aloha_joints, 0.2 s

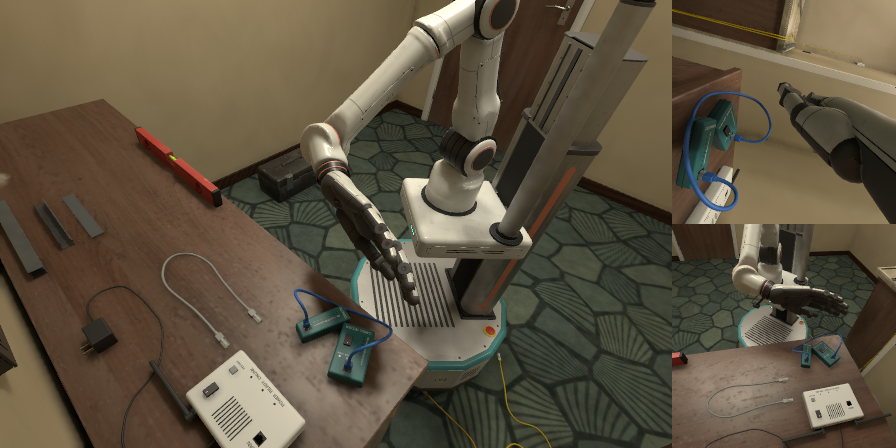R joints -25 11 120 64 83 136, 445 457 927, 42 82 -38, -87 49 10, 36, tips 86 145 104, 37 197 144, 6 207 155, -24 197 146, -59 167 128. Torso joints 345. Camera 480 824 1402, -7 -73 -68, -100 3 7
[-0.436, 0.185, 2.100, 1.116, 1.456, 2.370, 0.27, 0.086, 0.145, 0.104, 0.037, 0.197, 0.144, 0.006, 0.207, 0.155, -0.024, 0.197, 0.146, -0.059, 0.167, 0.128, 0.345]

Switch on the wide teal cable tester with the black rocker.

[-0.436, 0.185, 2.100, 1.117, 1.455, 2.370, 0.00, 0.074, 0.110, 0.124, 0.024, 0.112, 0.184, 0.005, 0.101, 0.169, -0.020, 0.119, 0.170, -0.054, 0.132, 0.147, 0.345]
